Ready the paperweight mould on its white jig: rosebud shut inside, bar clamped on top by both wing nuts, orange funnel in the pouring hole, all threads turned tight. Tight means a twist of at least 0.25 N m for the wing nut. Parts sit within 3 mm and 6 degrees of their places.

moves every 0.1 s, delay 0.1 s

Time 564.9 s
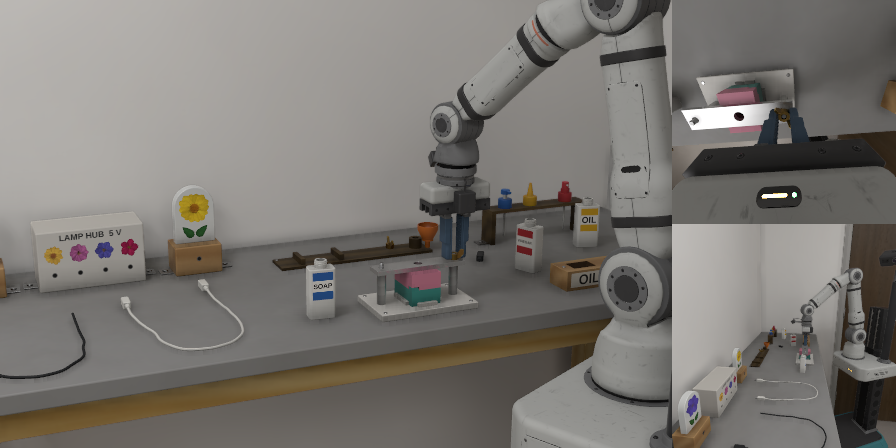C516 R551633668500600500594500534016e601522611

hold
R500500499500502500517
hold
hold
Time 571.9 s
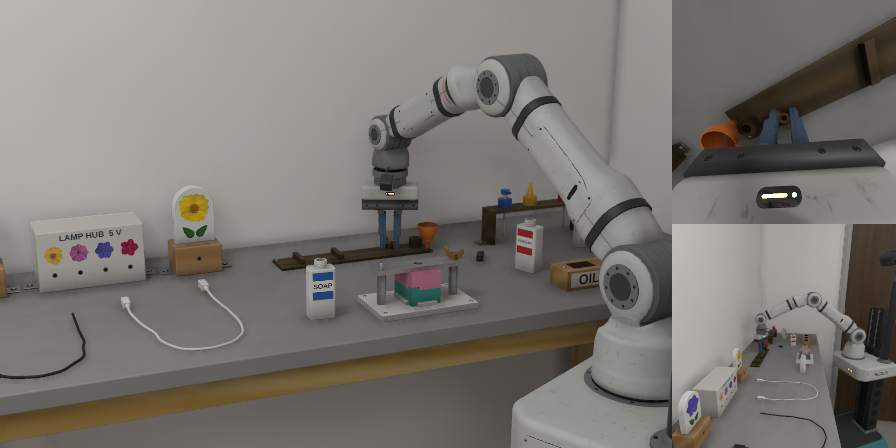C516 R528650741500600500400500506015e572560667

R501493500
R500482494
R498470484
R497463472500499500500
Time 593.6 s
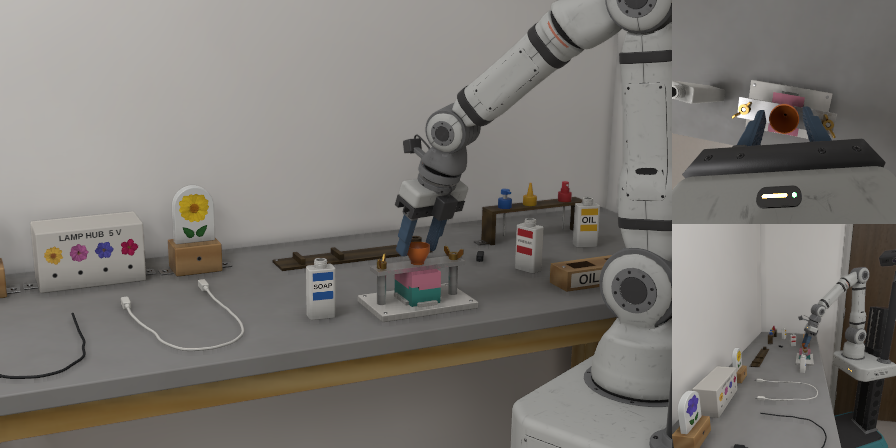C516 R534628664478594525582504557053e607520602

R503462497
R505456495
R506458493
R505468494
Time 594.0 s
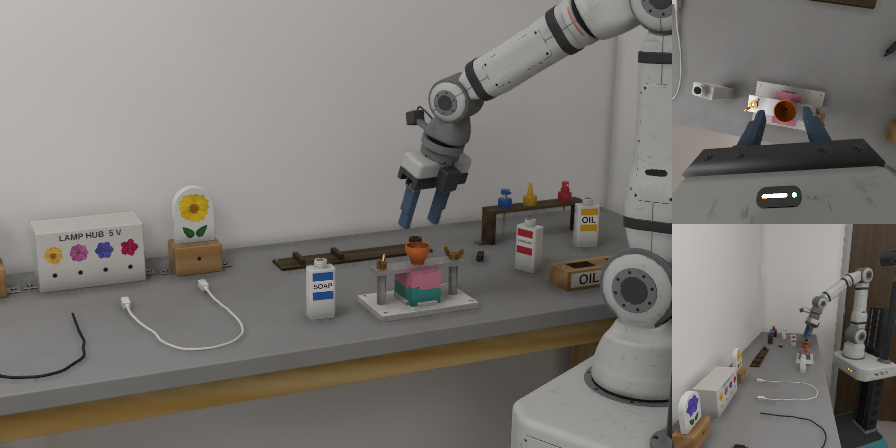C516 R536615662478594525582504557053e614520596

R503480496
R501491499
R500497500
hold
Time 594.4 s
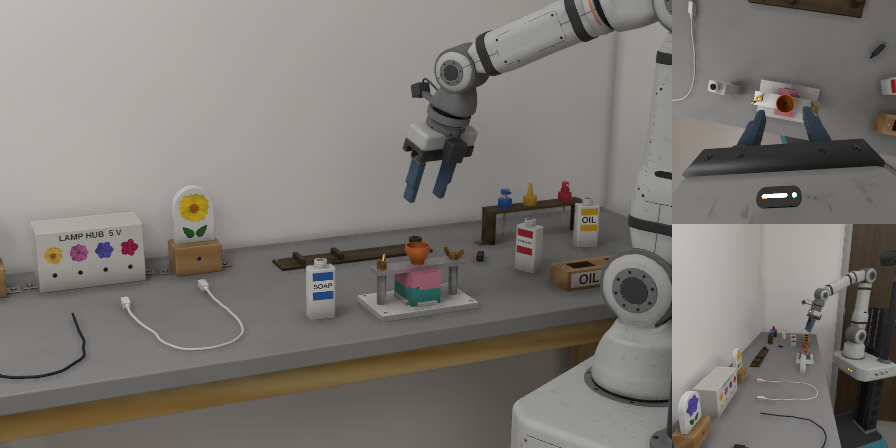C516 R537605661478594525582504557053e619520592

hold
hold
hold
hold
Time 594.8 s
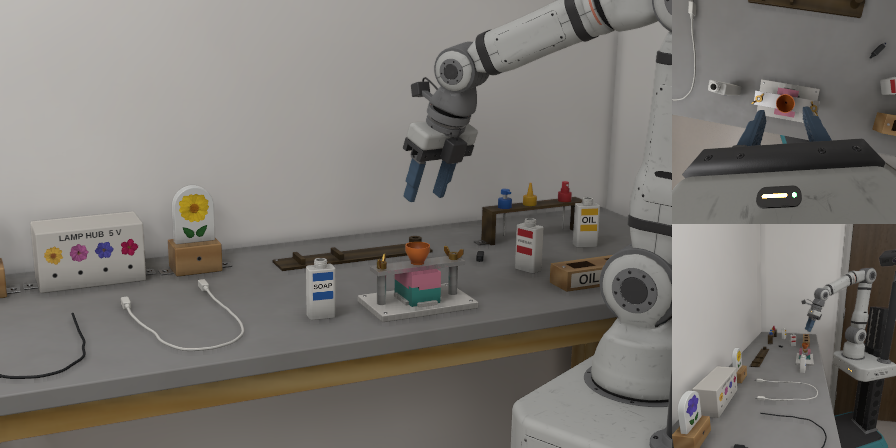C516 R537605661478594525582504557053e619520592

hold
hold
hold
hold
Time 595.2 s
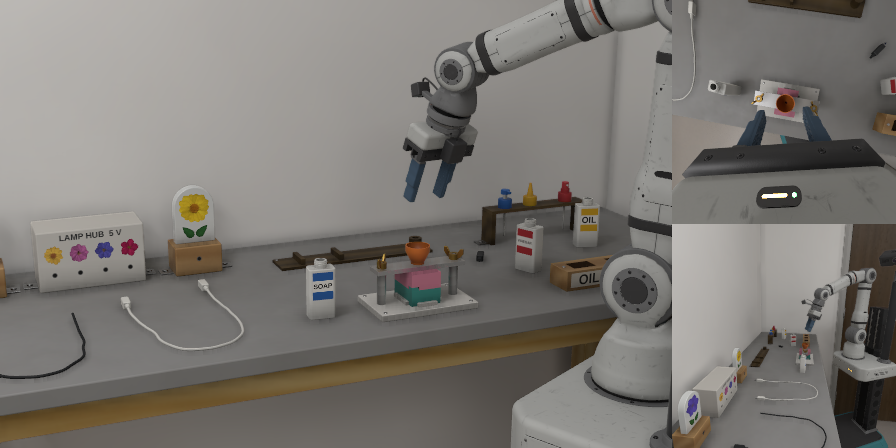C516 R537605661478594525582504557053e619520592

done
